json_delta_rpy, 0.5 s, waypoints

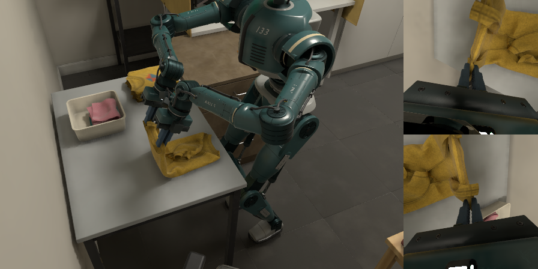R 523 19 163, 46 -2 -89, 89 -1 46, 6. L 523 150 166, 46 -3 -89, -89 1 -46, 8. Base. Camera 746 976 988, -30 -67 -68, -91 41 0

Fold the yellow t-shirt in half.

{"right": {"position": {"x": 31.4, "y": 12.3, "z": 0.0}, "rotation": {"roll": -0.2, "pitch": -0.4, "yaw": 1.3}, "grip": 0.04}, "left": {"position": {"x": 28.7, "y": 12.8, "z": -0.2}, "rotation": {"roll": 0.0, "pitch": 0.0, "yaw": 1.2}}, "base": {"forward": -31.2, "left": -0.8, "turn_left": -1.2}}
